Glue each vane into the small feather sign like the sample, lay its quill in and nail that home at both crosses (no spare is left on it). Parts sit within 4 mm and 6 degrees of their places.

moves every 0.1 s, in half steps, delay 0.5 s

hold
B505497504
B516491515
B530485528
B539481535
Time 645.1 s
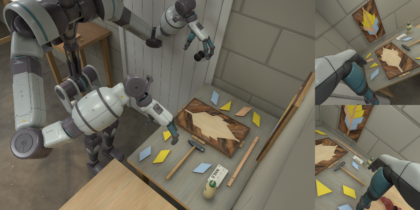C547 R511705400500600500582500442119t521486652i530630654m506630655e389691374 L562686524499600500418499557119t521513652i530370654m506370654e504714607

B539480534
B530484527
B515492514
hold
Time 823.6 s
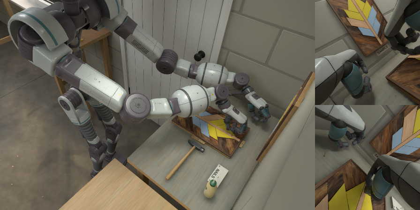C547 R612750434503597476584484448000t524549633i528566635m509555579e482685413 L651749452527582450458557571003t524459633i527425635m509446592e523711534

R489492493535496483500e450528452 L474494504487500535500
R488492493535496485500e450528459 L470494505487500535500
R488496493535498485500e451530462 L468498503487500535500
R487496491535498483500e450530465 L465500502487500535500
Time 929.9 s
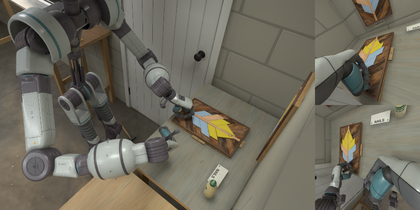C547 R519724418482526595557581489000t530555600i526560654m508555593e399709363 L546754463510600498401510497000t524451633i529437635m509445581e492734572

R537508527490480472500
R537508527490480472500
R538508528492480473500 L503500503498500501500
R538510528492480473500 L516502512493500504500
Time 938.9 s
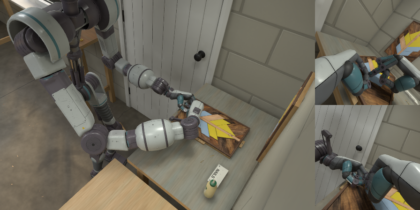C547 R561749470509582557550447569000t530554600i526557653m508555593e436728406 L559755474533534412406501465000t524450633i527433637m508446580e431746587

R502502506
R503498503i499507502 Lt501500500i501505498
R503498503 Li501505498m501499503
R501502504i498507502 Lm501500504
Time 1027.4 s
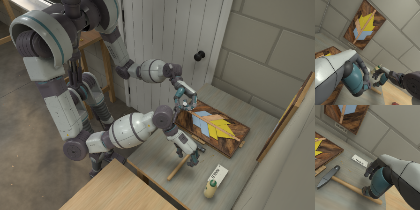C547 R541743390506600494575491434035t521530654i534586654m509586654e414741405 L538715438469530410405499532000t524452633i528435635m509445585e455751566

hold
hold
hold
hold
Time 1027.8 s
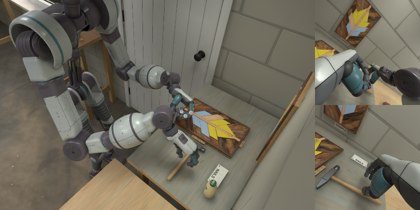C547 R541742390506600494575491434035t521530654i534586654m509586654e414741405 L532716426467526409406499534000t524452633i528435635m509445585e456751563

L502500499
L502502501
hold
hold
hold
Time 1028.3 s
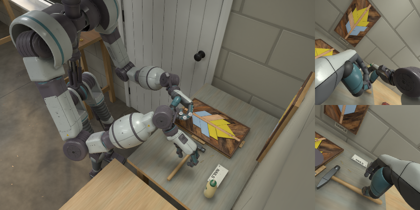C547 R541742390506600494575491434035t521530654i534586654m509586654e414741405 L532717426467525409406499534000t524452633i528435635m509445585e456751562

L499500496492500502500
L498502492483500505500
L495504489476500509500
L495502489472500510500
L495504491476500509500
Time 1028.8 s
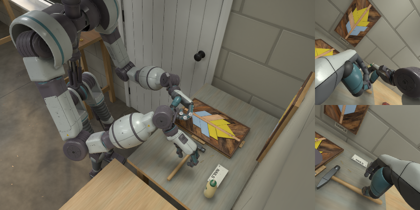C547 R541742390506600494575491434035t521530654i534586654m509586654e414741405 L533717426467525409406499534000t524452633i528435635m509445585e456751563

L498502494483500507500
L499502498490500503500
hold
hold
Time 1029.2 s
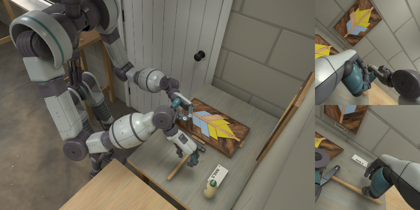C547 R541742390506600494575491434035t521530654i534586654m509586654e414741405 L532716424466508406406500534000t524452633i528435635m509445585e453752563

hold
hold
L511500495
L519498492
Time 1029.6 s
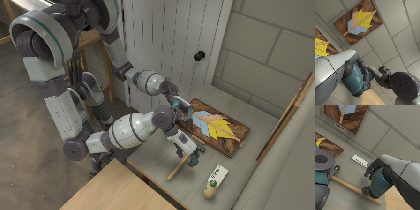C547 R541742390506600494575491434035t521530654i534586654m509586654e414741405 L532716423466500406406500534000t524452633i528435635m509445585e452752564

L515498495
hold
hold
hold
hold
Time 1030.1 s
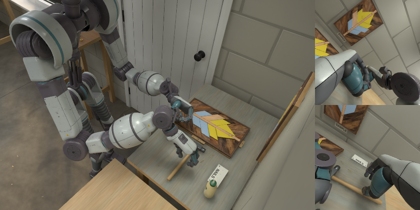C547 R541742390506600494575491434035t521530654i534586654m509586654e414741405 L533716422466500406406500534000t524452633i528435635m509445585e454752563

hold
L510502526
L520502554t500501500i500499500m500500502
L526506567508496500500t500505500i499494500m500502505
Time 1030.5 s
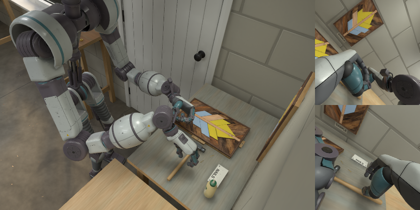C547 R541742390506600494575491434035t521530654i534586654m509586654e414741405 L534716422466500406406500534000t524452633i528435635m509445585e455752563

L527510563516494499500t500506500i499491500m500501505
L522512548527492498500m500501504
L518512534532490497500m500500503
L517516530534488496500m499499503
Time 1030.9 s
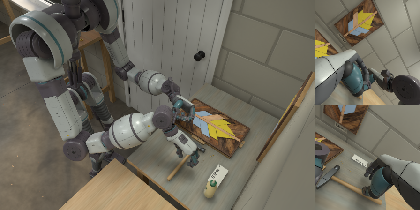C547 R541743390506600494575491434035t521530654i534586654m509586654e414741405 L536717428466500406406500534000t524452633i528434635m509445585e456751568

L517518530534486496500
L517516530535486498500t500501501m500499501
L519516530537488497500
L519516528536488495500
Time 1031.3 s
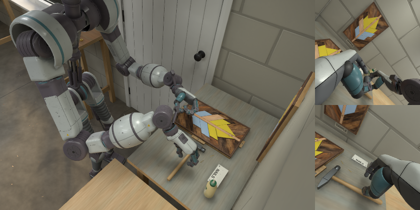C547 R541742390506600494575491434035t521530654i534586654m509586654e414741405 L541720439472517406404496528001t524457633i527426635m509447591e456750574

L518518526536488495500
L516518526534488496500
L516516526534488496500
L518518526537488497500
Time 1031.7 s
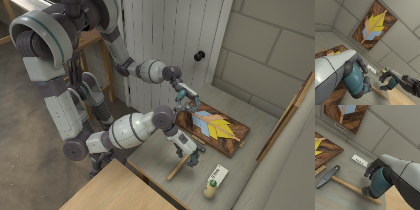C547 R541742390506600494575491434035t521530654i534586654m509586654e414741405 L545724446481541411402491517003t524459633i527425635m509446593e456750573

L518518526537488497500
L518518526536488495500
L518518526536488495500
L518518524537488497500
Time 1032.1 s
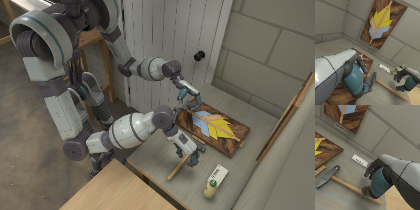C547 R541742390506600494575491434035t521530654i534586654m509586654e414741405 L549729452490563423401491505003t524459634i527425635m509446593e460749571

L518520524535488498500
L518520524535488498500
L518520524537488497500
L519520523536488495500
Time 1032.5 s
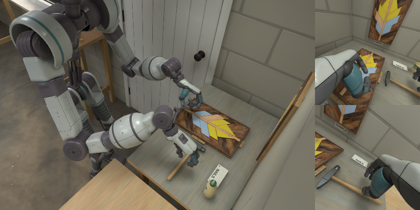C547 R541743390506600494575491434035t521530654i534586654m509586654e414741405 L553734459498581441400493494003t524459634i527425635m509446593e467747569

L519522522534488496500
L517524522535488498500
L515524521535488498500
L516530520532490497500e533484490
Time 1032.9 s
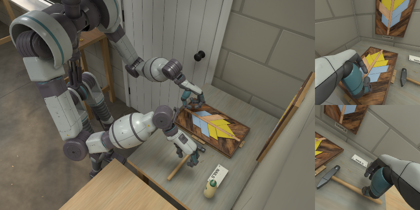C547 R541742390506600494575491434035t521530654i534586654m509586654e414741405 L557739465504593464401498484003t524459634i527425635m509446593e475745566

L514538519529492498500
L510546518518494499500
L504548513
L500530506
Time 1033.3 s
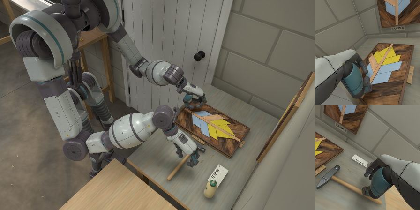C547 R541742390506600494575491434035t521530654i534586654m509586654e414741405 L561744471508599489403505475003t524459634i527425635m509446593e482743562

L501508502
hold
hold
L499506490
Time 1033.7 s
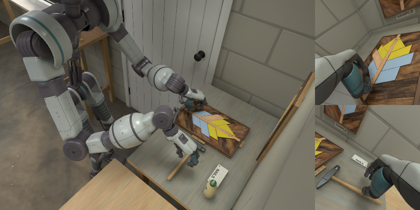C547 R541743390506600494575492434035t521530654i534586654m509586654e414741405 L563754476509600503404510472003t524459634i527425635m509446593e483742563

L499510482
L499514484
L500514494
L500510500
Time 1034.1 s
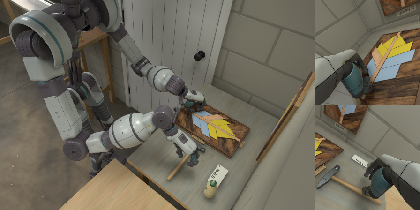C547 R541742390506600494575491434035t521530654i534586654m509586654e414741405 L564755476509600503404510472003t524459634i527425635m509446593e483742563

hold
hold
Lt500499500i500502500
Lt500496500i500505500
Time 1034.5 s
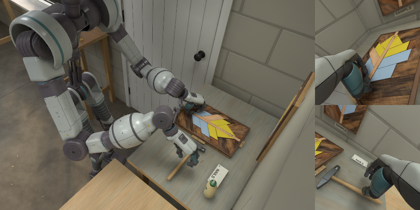C547 R541742390506600494575491434035t521530654i534586654m509586654e414741405 L563757473509600503404510472003t524459633i527425635m509446593e482742561

hold
Lt500496501i500505500
Lt500497501i500505500
hold
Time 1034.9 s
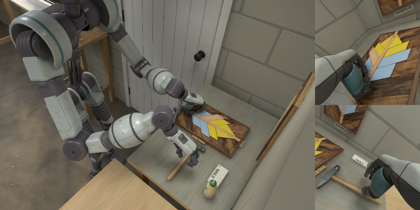C547 R541743390506600494575491434035t521530654i534586654m509586654e414741405 L563757473509600503404509472002t524458633i527426635m509446593e482743561

Lt500497500i500503500
Lt500497500
Lt500496500
Lt500500499i500502499m500500499
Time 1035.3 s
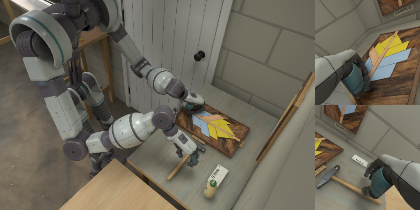C547 R541742390506600494575491434035t521530654i534586654m509586654e414741405 L563757473509600503404510472000t524453633i527432635m509446593e482743561

Lt501498498i501504498m500501496
hold
Lm500500496
Lm500500496
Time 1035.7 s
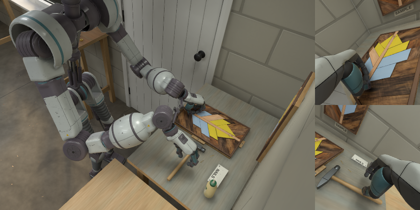C547 R541742390506600494575491434035t521530654i534586654m509586654e414741405 L563757473509600502404510472000t524451633i528434635m509446593e482743561

L500500500
L500496500i500503499m500500496
L500490500
L500486500m500500496
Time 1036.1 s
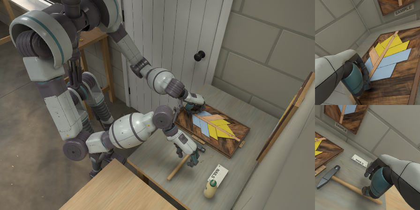C547 R541742390506600494575491434035t521530654i534586654m509586654e414741405 L564757473509600503404510472000t524451632i528435635m509446589e482743561

L500486500e509494503
L500486500m500499498
L500484500
L500484500
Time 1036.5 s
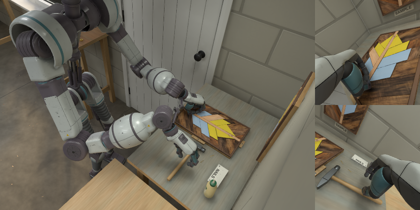C547 R541742390506600494575491434035t521530654i534586654m509586654e414741405 L563756473509600503404510472000t524452633i528435635m509446584e482743561

hold
L500496500
hold
hold
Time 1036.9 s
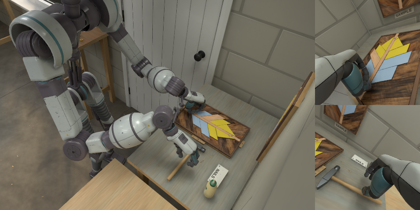C547 R541742390506600494575491434035t521530654i534586654m509586654e414741405 L564753473509600503404510472000t524452633i528435635m509445581e484741561

L494500493500510500500
L487500485500520500500
L484500480500528500500
L481500477500534500500
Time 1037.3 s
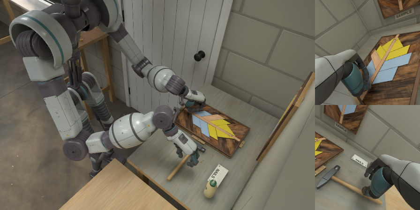C547 R541742390506600494575491434035t521530654i534586654m509586654e414741405 L563752473509600503404510472000t524452633i528435635m509445581e485741560

L477502473498536501500
L477502473498536501500e508492535
L478500475498536501500
L480500475498536501500
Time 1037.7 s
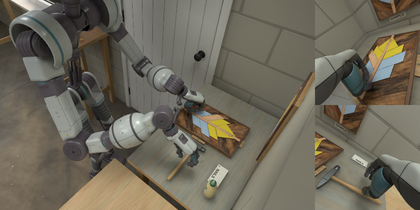C547 R541742390506600494575491434035t521530654i534586654m509586654e414741405 L561752470510600502402510485000t524452633i528435635m509445581e485741563

L480500475498536501500
L477500473498536501500
L477500473500536500500
L479502473500536500500
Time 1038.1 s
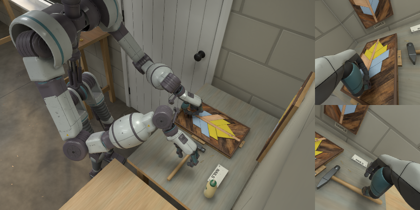C547 R541743390506600494575491434035t521530654i534586654m509586654e414741405 L557752465510600499401510511000t524452633i528435635m509445581e486739570

L480500475498536501500e520480525
L480500475498536501500e522480525
L480500475498536501500e523480520
L480502475499536502500
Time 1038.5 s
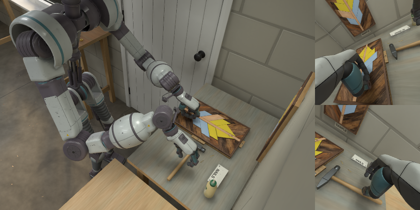C547 R541742390506600494575491434035t521530654i534586654m509586654e414741405 L552752459509599497408510537000t524452633i528435635m509445581e489737574

L482498474499536502500
L479500473498536501500
L479502473498536501500
L479500473498536501500
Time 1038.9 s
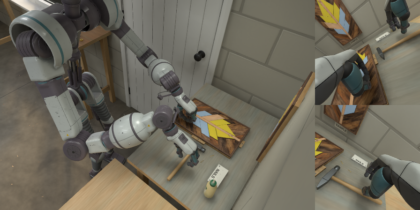C547 R541743390506600494575491434035t521530654i534586654m509586654e414741405 L548752453509599494420510560000t524452633i528435635m509445581e493733579

L480498475499536502500
L480500475499536502500
L481500472500536500500
L482502474500536500500
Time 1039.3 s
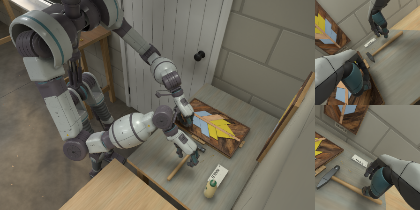C547 R541743390506600494575491434035t521530654i534586654m509586654e414741405 L543752447507599492439511578000t524452633i528435635m509445581e498729580

L485506479499532502500
L489510484499528502500
L490522488501518502500
L493530490
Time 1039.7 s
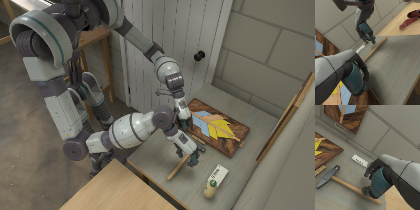C547 R541742390506600494575491434035t521530654i534586654m509586654e414741405 L539752441504599490462511592000t524452633i528435635m509445581e504724580

L494538495500502500500
L498536499
L500522500
hold
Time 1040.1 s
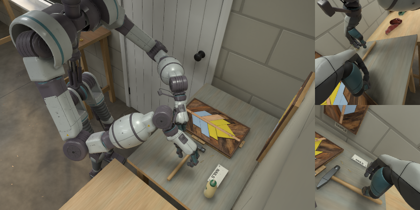C547 R541742390506600494575491434035t521530654i534586654m509586654e414741405 L536754437502599490480511598000t524452633i528435635m509445581e508721578

hold
hold
hold
hold
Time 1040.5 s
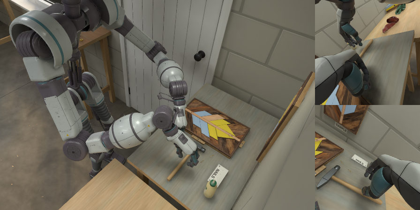C547 R541742390506600494575491434035t521530654i534586654m509586654e414741405 L535761437502599490481510598000t524452633i528435635m509445581e506723578

L499498498
hold
hold
hold
